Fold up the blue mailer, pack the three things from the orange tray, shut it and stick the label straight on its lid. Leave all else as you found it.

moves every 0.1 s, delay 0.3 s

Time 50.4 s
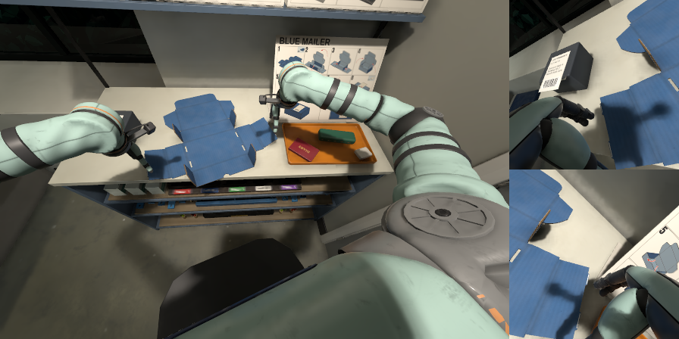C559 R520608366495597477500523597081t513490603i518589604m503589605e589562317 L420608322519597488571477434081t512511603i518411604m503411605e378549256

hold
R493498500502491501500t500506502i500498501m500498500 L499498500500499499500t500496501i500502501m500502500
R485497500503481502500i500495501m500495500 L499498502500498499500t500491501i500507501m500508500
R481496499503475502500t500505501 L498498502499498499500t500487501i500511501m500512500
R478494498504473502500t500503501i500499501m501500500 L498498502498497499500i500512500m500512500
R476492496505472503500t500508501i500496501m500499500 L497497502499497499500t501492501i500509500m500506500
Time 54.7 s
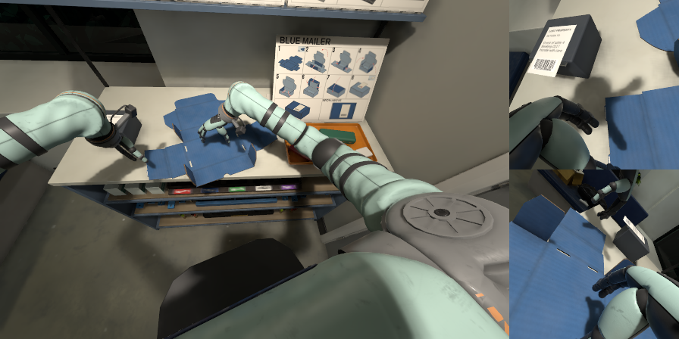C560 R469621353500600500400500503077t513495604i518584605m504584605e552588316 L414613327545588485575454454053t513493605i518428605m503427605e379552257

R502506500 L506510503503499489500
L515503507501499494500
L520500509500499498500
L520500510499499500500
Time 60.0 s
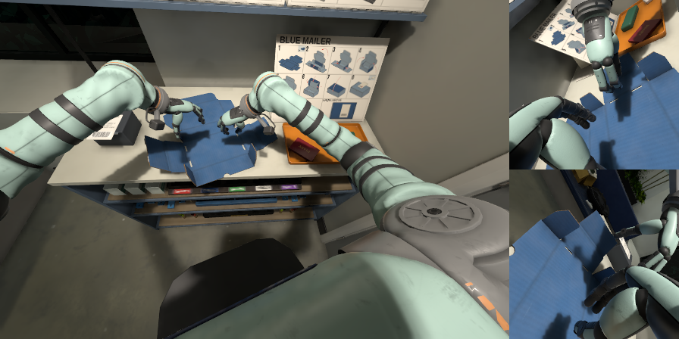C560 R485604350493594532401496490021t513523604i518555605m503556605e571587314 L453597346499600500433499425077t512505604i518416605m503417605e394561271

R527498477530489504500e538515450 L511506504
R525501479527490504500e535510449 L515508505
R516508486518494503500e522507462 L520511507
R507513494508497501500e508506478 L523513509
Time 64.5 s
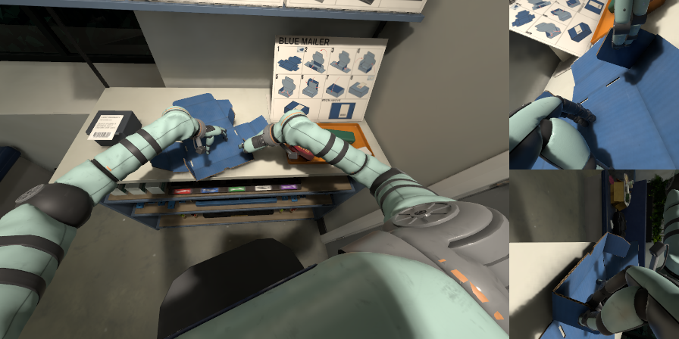C559 R497615346484584551407505463000t513534605i517543604m504546606e589593298 L468627354500600501434501425077t512504605i518416605m502412605e412576276

R493507515482500492500 Lt501494501
R495507510488500495500 Li500503501
R497505506492500497500 Lt501493501i500504501m501507501
hold
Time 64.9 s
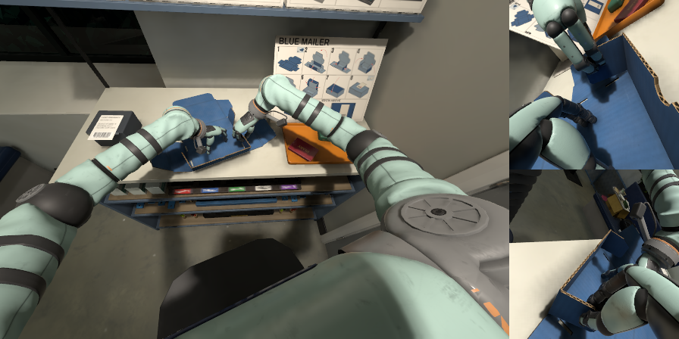C559 R493616355500599512408505460000t512534605i517543604m503547606e573580318 L468627354500600501434501425073t512502606i518419606m502413605e412576276

R499502501500501499500 Lt501494501
R499502500
Li500503500
Lt501495501
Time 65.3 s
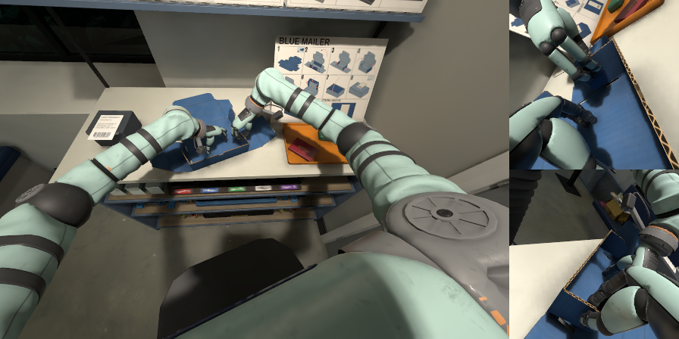C559 R492617357504600502409505460000t512534604i517543604m503547606e566578321 L468627354500600501434501425073t512502605i518420606m502414605e412576276

Rt502510496i500496498m500495497 Lm501505501
Rt500501500i500499500m500499500 Lt501496501
Rt500499500i500501500m500501500 Li500501501
Rt500499500i500502500m500502500 Lt501497501
Rt500499500i500503500m500503500 Li500501500
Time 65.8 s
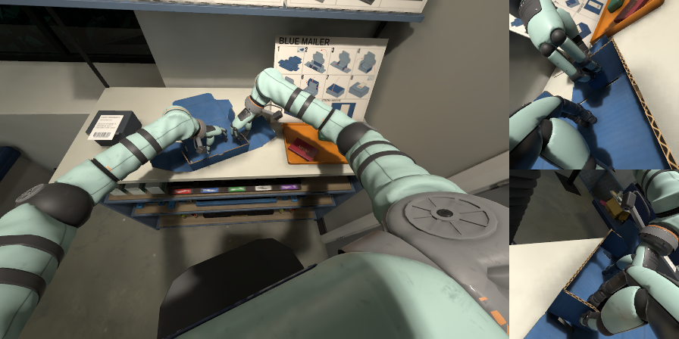C559 R492618357505600502408505460000t512533605i517543604m503547606e566578321 L468627354500600501434501425073t512502605i518420606m502414605e412576276

Rt500498500i500503500m500503500 Lt501493501i500503500m501506501
Rt500491499i500509500m500508499 Lt501491501i500505500
Rt501491499i500509500m500508499
Ri501508501 Lt501492501i500504501
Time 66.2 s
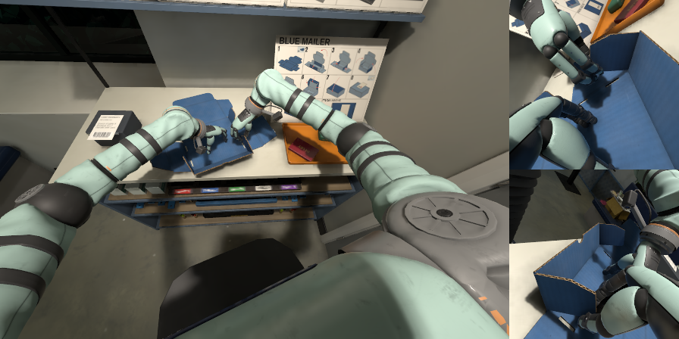C559 R492618356505600502408505460004t512531605i517546605m503549606e566578321 L468627354500600501434501425072t512502606i518420606m503414605e412576276

Rm500502500 Lt501494501i500503501
Lt501496500i500501500m501505500
Lt501497500
R500491499
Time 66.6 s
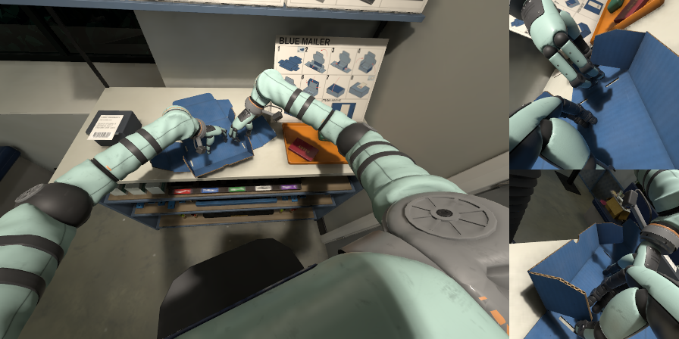C559 R492618356505600503408505460021t512523604i517555605m503557605e566578321 L468627354500600501434501425070t512501606i518421606m503415605e412576276

R501476499502500501500 Lt501498500i500499500m500502501
R498470509506500502500 Lt501499500m500501501
R490473527509500503500 Lt501500500i500498500
R482482543511500503500 Lt501501500
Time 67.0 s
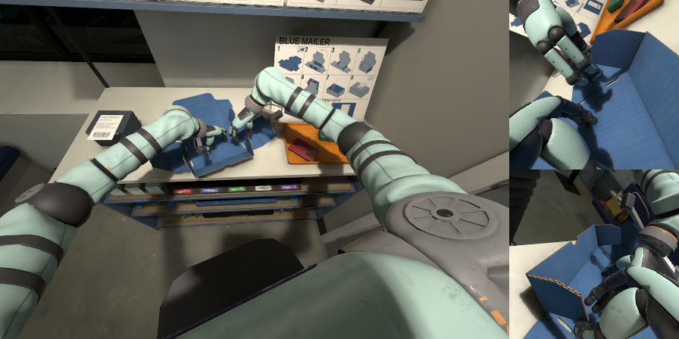C559 R492615356504600503408505460022t513522604i518556605m503557605e566577321 L468627354500600501434500425070t512501605i518421606m504417605e412576276

R477492552513500503500 Lt501502500i500498500
R478497550512500503500 Lm500500501
R483498539510501502500 Lt501502500
R490499524508501501500
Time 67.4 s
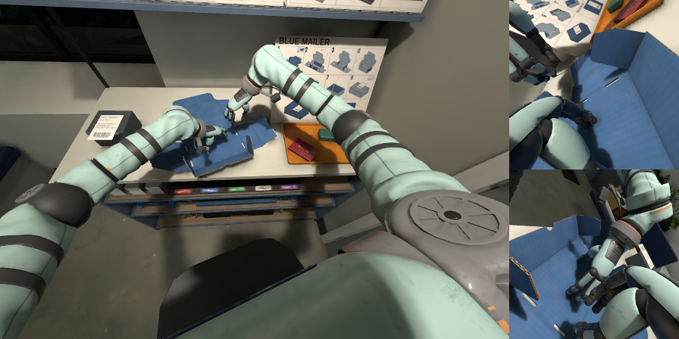C559 R487606371500599517408507461022t513522604i518556605m503557605e561572325 L468627354500600501434501425071t512501605i517419606m503417605e412576276

R496499509 Li500499499
R499499501
hold
hold
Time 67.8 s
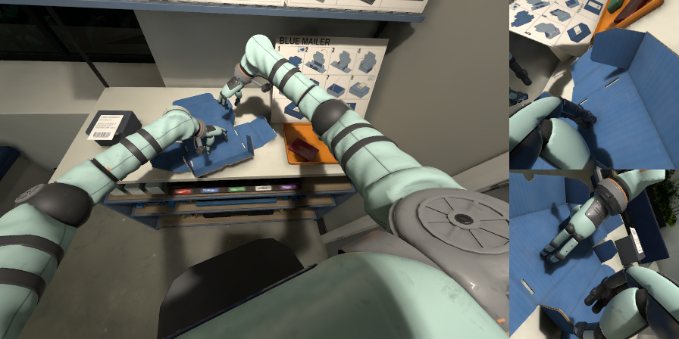C559 R481605386498596528408509462022t513522604i518556605m503557605e547567327 L469627354500600501434501425072t512502605i517418606m503417605e412576276

hold
Lt501502499
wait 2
R499510502500499500500 Lt501502500
R499520504500497500500
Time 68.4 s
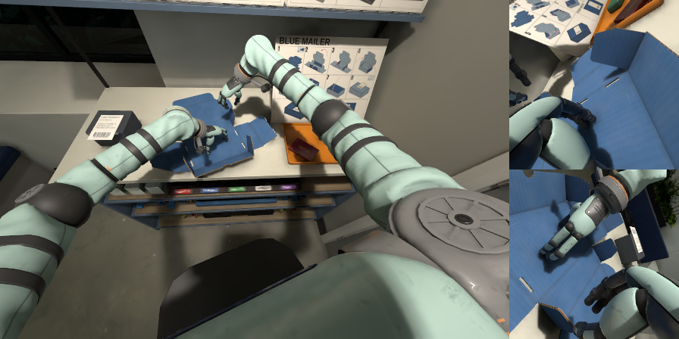C559 R481605386498596529408509463022t513522604i518556605m503557605e546567327 L469627354500600501434501425073t512502605i518417605m503417605e412576276

R499521505500497500500
R499519503500498500500
R500516501
R501511500
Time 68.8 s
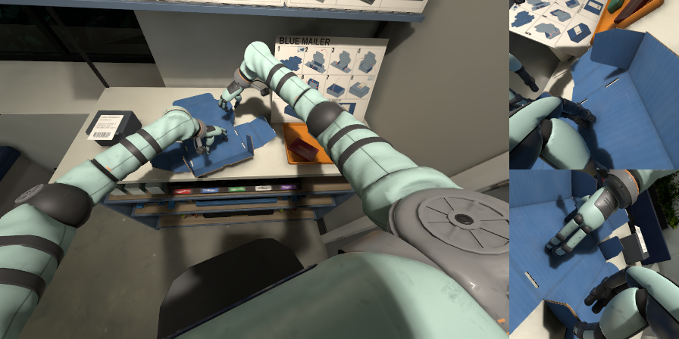C559 R481611388497596529409509460022t513522604i518556605m503557605e544568327 L469627354500600501434501425074t512503605i518417605m503417605e412576276

R500505499
hold
hold
hold
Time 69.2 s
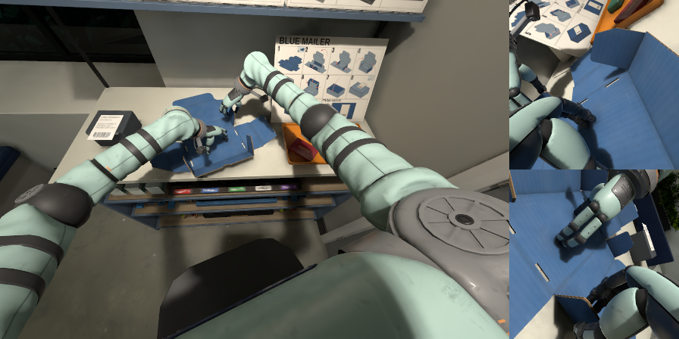C559 R481618389496596529409509459022t513522604i518556605m503557605e540569326 L469627354500600501434501425074t512503605i518417605m503417605e412576276

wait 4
Rt500504501i500495500m500495500
hold
Rt500504500i500494500m500495500
Rt500506500i500494500m500495500
Ri500494500m500495500
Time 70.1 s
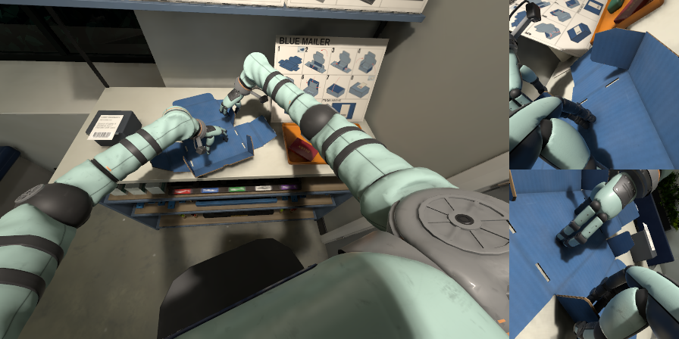C559 R481618389497596529409509459018t513523605i518554606m503554605e540569326 L469627354500600501434501425074t512503605i518417605m503417605e412576276

Rt500505500i500494500m500494500
Rt500505500i500494500m500494500
Rt500505500m500494500
R501497494502500501500t500505498i499495498m500498499
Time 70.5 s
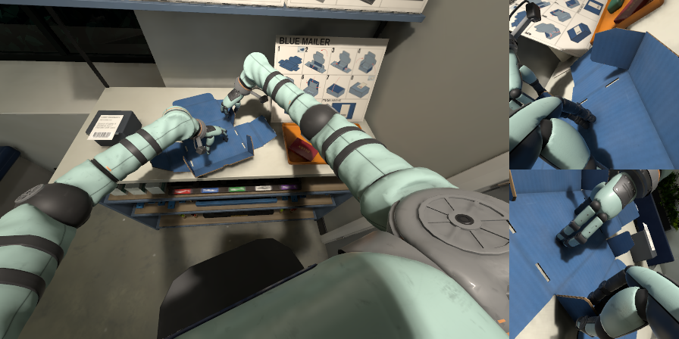C559 R481618389497596529409509459006t513529605i518547606m503548606e540569326 L469627354500600501434501425074t512503605i518417605m503417605e412576276

R501494485507500503500t502516493i499488495m501496497
R504493478510500505500t504526487i498482491m501493495
R509495475511500506500t505528485i498481490m501491495
R511499474511500507500i497480490
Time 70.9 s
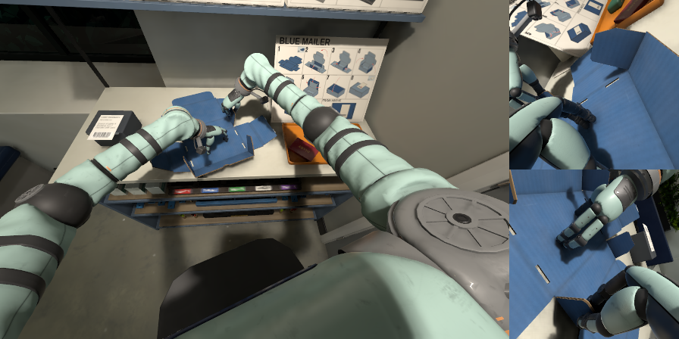C559 R481617387496595532409509459000t512531605i518544606m503544606e542571326 L469627353500600501434501425074t512503605i518417605m504417605e412576276

R510504473512499507500t504526486
R509510475511499506500i498480489
R508516479510500505500i498479489
R506519485507500503500
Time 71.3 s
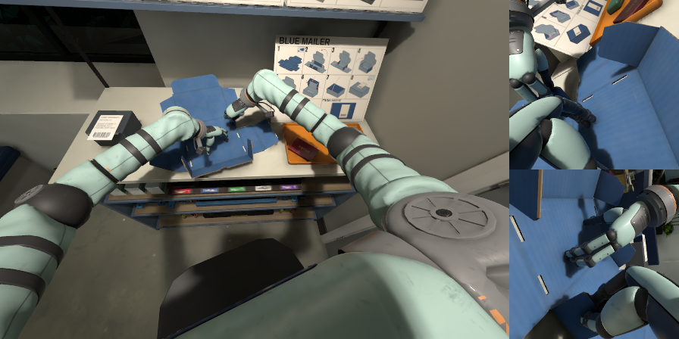C559 R484616378488587549408508461000t512534604i518544606m504543605e561581320 L469627353500600501433501426076t513505605i518417605m506417605e412576276

R504519492
R501516498 L498500501
L498491501
L498488502m499501500
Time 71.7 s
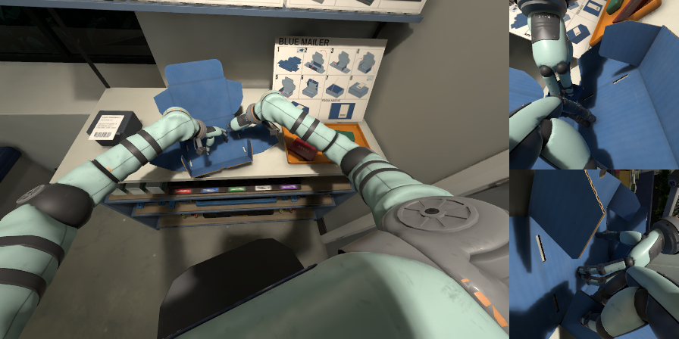C559 R486619371482577561408508463000t511534603i517544606m504543604e571590313 L468627354500600501433501425076t513505605i518417605m505416605e412577277

L499492501t500501500i500499500
hold
L501497499
hold
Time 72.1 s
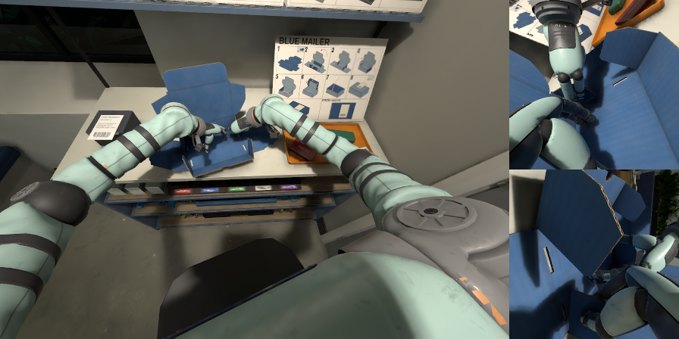C559 R486621370482578560408507462000t513534603i517544606m505543604e572591311 L468624354500600500434500425075t513504605i518417605m503416606e412575276

hold
hold
L499500501
hold
hold
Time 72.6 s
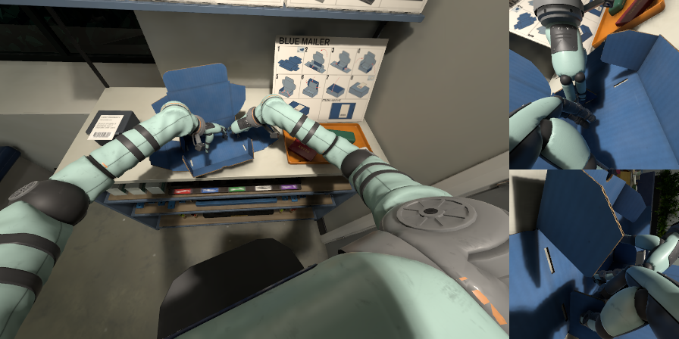C559 R486621370482578560408508462000t513534603i518544606m505543604e572591311 L468624353499600500434500425077t512505605i518416605m503416605e411574277

hold
L495485498500499500500t500495500i500506500m500505500
L490469496501498500500t500490500i500512500m500511500
L486460489504501503500t500489500i500512500m500512500
L483460480507505507500t500491499i500512500m500512500
